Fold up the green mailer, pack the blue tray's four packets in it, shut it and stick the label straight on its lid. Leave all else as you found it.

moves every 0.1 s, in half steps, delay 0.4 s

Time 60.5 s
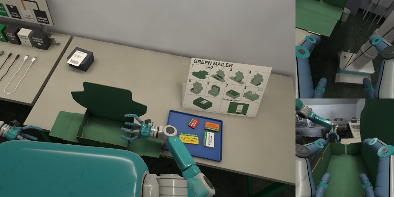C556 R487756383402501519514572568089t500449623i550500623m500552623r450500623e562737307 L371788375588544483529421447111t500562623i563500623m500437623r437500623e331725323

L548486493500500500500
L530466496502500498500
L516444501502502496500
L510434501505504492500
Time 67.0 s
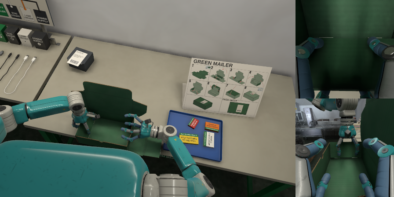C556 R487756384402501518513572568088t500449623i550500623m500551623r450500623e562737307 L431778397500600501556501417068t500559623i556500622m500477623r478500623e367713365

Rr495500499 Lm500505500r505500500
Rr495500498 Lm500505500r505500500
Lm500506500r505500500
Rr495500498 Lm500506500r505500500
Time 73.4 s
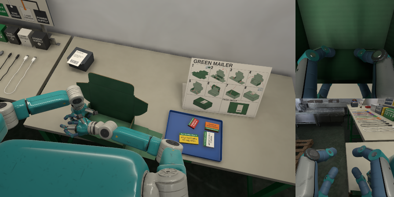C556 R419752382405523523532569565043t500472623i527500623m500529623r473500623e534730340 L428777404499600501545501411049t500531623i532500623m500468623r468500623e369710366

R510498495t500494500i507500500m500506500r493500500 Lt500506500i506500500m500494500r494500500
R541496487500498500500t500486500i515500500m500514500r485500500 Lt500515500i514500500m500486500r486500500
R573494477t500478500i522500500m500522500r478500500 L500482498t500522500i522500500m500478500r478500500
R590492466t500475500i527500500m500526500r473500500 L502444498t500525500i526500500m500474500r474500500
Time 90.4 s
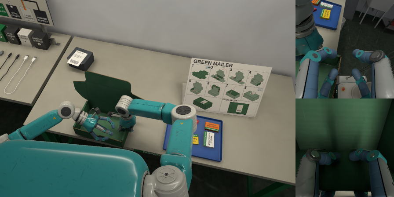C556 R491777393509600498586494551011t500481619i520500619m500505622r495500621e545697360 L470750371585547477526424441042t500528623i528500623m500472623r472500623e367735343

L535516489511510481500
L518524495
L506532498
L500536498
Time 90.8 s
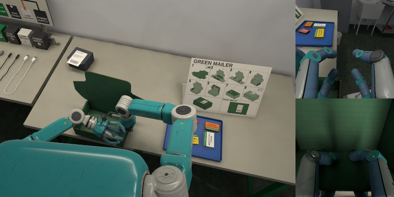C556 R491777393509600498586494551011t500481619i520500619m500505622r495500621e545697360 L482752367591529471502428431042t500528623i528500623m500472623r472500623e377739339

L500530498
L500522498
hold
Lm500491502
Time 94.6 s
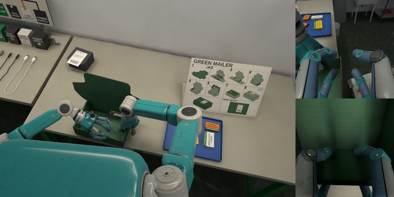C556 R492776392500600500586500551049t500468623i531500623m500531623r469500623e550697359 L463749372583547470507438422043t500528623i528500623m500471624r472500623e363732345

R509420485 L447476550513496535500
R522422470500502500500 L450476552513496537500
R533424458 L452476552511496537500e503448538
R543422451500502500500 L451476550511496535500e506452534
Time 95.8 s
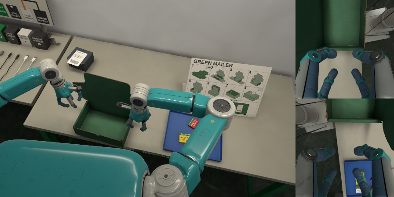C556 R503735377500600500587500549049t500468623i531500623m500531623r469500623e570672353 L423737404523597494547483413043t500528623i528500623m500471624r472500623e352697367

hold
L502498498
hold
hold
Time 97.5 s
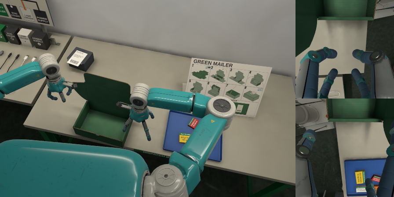C556 R503735377500600500587500549126t500428623i594500610m500572623r406500610e570672353 L410737411500600500549500413043t500528623i528500623m500471624r472500623e352691370

R500548500e500564498 L500548500e496526502
R500542498e500556498 L500542498e496526502
R500538498e500552500 L498536498e496528502
R500540498e500554500 L500538498e496530502
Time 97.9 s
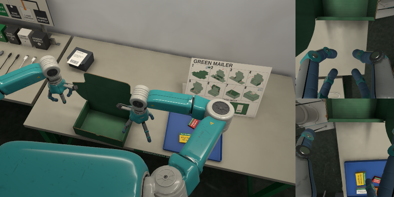C556 R503739377500600500587500549126t500427623i596500609m500572623r404500608e570678353 L410741411500600500549500413043t500528623i528500623m500471624r472500623e351692370

R500536498e500554500 L500536498e496530502
R500522498e502542500 L500522498e496520502
Re500522500 Le498506502
hold
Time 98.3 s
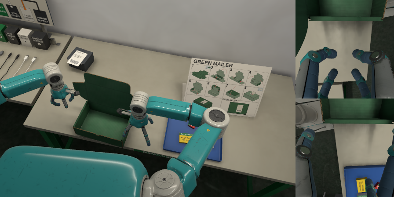C556 R503749377500600500587500549126t500427623i596500609m500572623r404500608e570690353 L410751411500600500549500413043t500528623i528500623m500471624r472500623e350698371

hold
hold
hold
E495498
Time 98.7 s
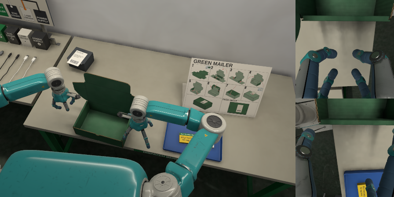C556 R503755377500600500587500549126t500427623i596500609m500572623r404500608e570699352 L410756411500600500549500413043t500528623i528500623m500471624r472500623e350702371

E474487
E442470
E409453
E388442
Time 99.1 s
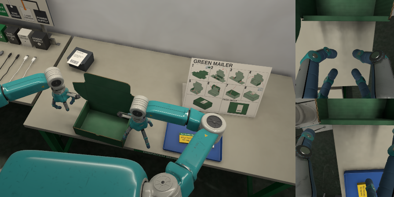C556 R503755377500600500587500549126t500427623i596500609m500572623r404500608e570699352 L410756411500600500549500413043t500528623i528500623m500471624r472500623e350701371

E385440
E401449
E434466
hold
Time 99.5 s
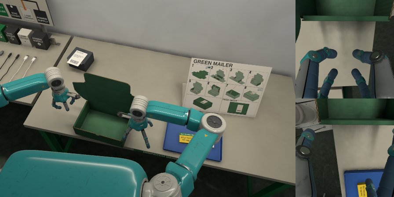C556 R503755377500600500587500549126t500427623i596500609m500572623r404500608e570699352 L410756411500600500549500413043t500528623i528500623m500471624r472500623e350701371

hold
hold
hold
hold
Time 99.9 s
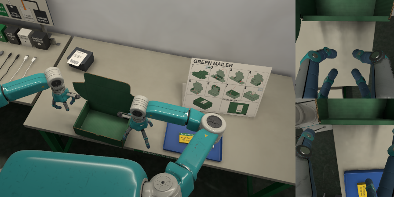C556 R503755377500600500587500549126t500427623i596500609m500572623r404500608e570699352 L410756411500600500549500413043t500528623i528500623m500471624r472500623e350701371

hold
R533504500500488500500t500503500m500498500
R565510502500474500500t500511500m500489500
R583514504500466500500t500512500m500488500
R588514506500464500500t500511499m500489499
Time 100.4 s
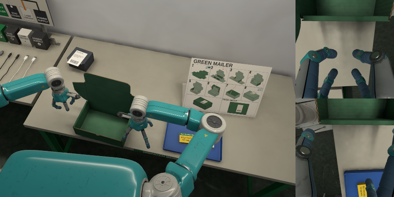C556 R503755377500600500587500549126t500427623i596500609m500572623r404500608e570699352 L410756411500600500549500413043t500528623i528500623m500471624r472500623e350701371

R590516506501464501500t500507499m500490499
R592516507501462501500t500506500m500489500
R590516506500462500500t500505500m500488500
R590516506500462500500t500505500m500489500
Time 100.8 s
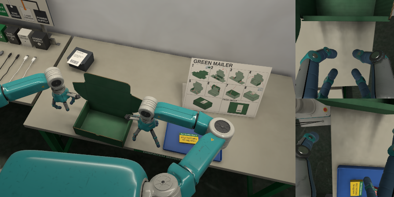C556 R514757378500600500578500562113t500437624i596500609m500563624r404500608e578698346 L410756411500600500549500413043t500528623i528500623m500471624r472500623e350701371

R589516507500462500500t500506500m500495500
R590514509500462500500t500508500m500496500
R589516507500462500500t500508500
R589516507501462499500t500499500m500494499r501500501
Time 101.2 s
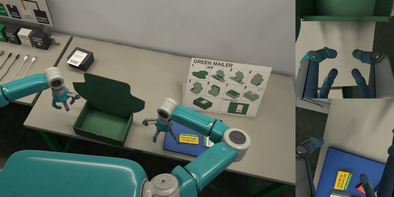C556 R534761379500600500558500581092t500445623i596500609m500551623r404500608e588695333 L410756411500600500549500413043t500528623i528500623m500471624r472500623e350701371

R586514507501464499500t500498500m500499500r499500500
R580514507500466500500t500501500m500499500
R549508503500478500500t500507500i499500501m500495500r502500501
Rt500503500i501500500m500501500r501500501
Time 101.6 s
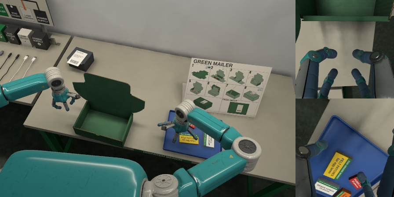C556 R554765381500600500533500594078t500453623i596500609m500545623r404500608e594693324 L410756411500600500549500413043t500528623i528500623m500471624r472500623e350701371

R500496500t500502500m500497500
Rm500503500r497500497
R499502499t500501500m500501500r498500498
R501526499m500502500
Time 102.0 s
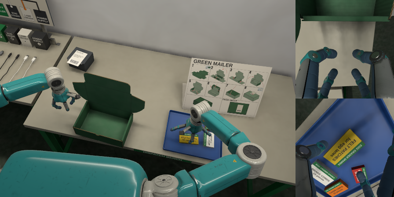C556 R569768383500600500511500599074t500455623i596500609m500542623r404500609e596692319 L410756411500600500549500413043t500528623i528500623m500471624r472500623e350701371

R506552497r498500498
R506556497
R501546499
R499538499
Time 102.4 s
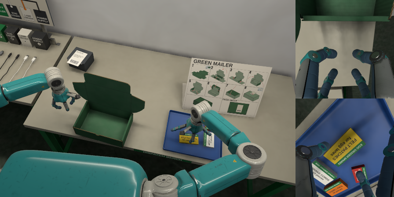C556 R569769383500600500511500599072t500457623i595500610m500542623r405500610e596693320 L410756411500600500549500413043t500528623i528500623m500471624r472500623e350701371

R500532497
R500518497
hold
Rm500501501
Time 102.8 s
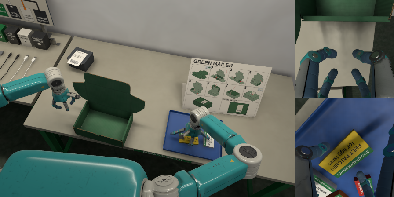C556 R570779383500600500511500599072t500457623i595500610m500542623r406500610e595698321 L410756411500600500549500413043t500528623i528500623m500471624r472500623e350701371

L501498501
Rt500504500m500497501
R502504496t500512500m500489501
R502498496
R500498494t500512500m500488500
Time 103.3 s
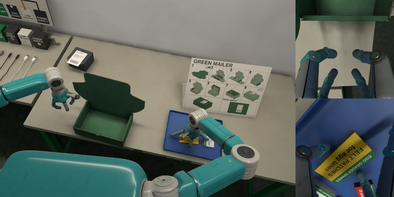C556 R570782383501600501511499599071t500457623i595500610m500542622r405500610e594699321 L409756411500600500549500413043t500528623i528500623m500471624r472500623e350701371

R499498496t500511500m500488500
Rt500501499m500497499r499500499
Rt500506498i499500500m500489497r501500500
Rt500511495i497500503m500481493r503500502
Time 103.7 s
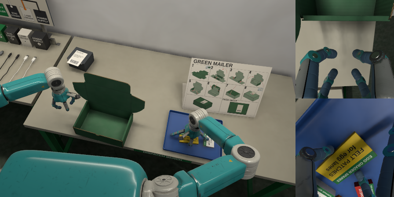C556 R570782383500600501511499599053t500468623i595500610m500534623r405500610e595699321 L410756411500600500549500413043t500528623i528500623m500471624r472500623e350702371

R499494496t500513495i494500505m500480493r505500504e500490503
R489472497t500515495i494500504m500480493r506500505
R473448501i494500504r506500504
R445440502501502501500i496500503r503500502
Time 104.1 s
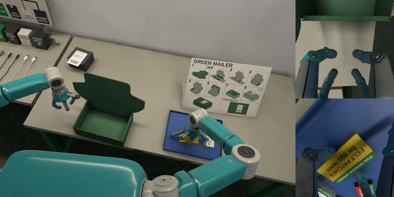C556 R570782383500600500511500599050t500469623i594500611m500533623r407500611e594699321 L410756411500600500549500413043t500528623i528500623m500471624r472500623e350701371

R418444503500504500500i494500504r502500501
R404450502500504500500r504500503
R400456501500504500500i497500502
R397462498
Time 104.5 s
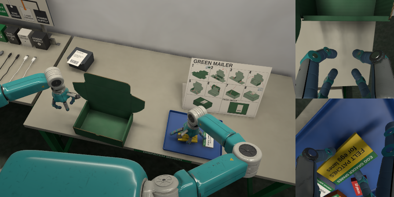C556 R566775383500600500511500599048t500470623i587500616m500532622r414500617e595696322 L410756411500600500549500413043t500528623i528500623m500471624r472500623e350701371

R397468498500504500500i499500500r499500500
R394472501i500500499
R394476504499504501500i499500500
R395478505499504501500i497500501
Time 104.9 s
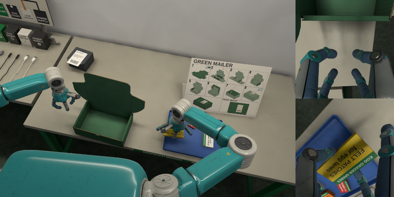C556 R545766384500600500514500599048t500470623i582500619m500532622r417500619e591695328 L410756411500600500549500413043t500528623i528500623m500471624r472500623e350701371

R394482506500504500500i495500503
R394486509500504500500
R393488512501504501500
R393490515501504501500
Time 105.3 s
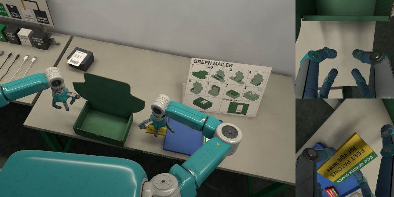C556 R522760384500600500517500599048t500470623i582500619m500532622r417500619e582697341 L410756411500600500549500413043t500528623i528500623m500471624r472500623e350701371

R393494518500504500500
R395498519500504500500
R395502522500506500500
R399510526501506501500
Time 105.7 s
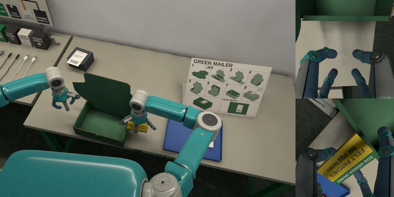C556 R499758387500600500520500598048t500470623i577500622m500532622r417500619e567700355 L410756411500600500549500413043t500528623i528500623m500471624r472500623e350701371

R401520529503506500500
R413542527503506500500
R430562522500506500500
R461574511
